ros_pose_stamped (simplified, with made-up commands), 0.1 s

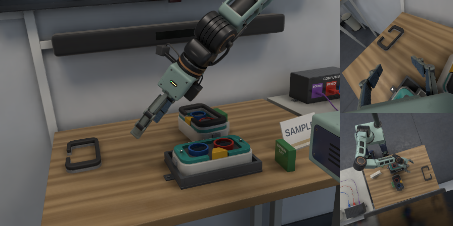R 430 389 116, 34 54 -77, 84 -55 -2, 98. Camera -322 452 409, 93 -15 -34, -18 -98 -7
pose: {position: {x: 0.4300, y: 0.3885, z: 0.1156}, orientation: {x: -0.829, y: -0.447, z: -0.292, w: 0.166}}
gripper: {position: 0.0975}

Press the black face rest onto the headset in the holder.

pose: {position: {x: 0.4411, y: 0.4321, z: 0.1123}, orientation: {x: -0.880, y: -0.333, z: -0.316, w: 0.124}}
gripper: {position: 0.1135}
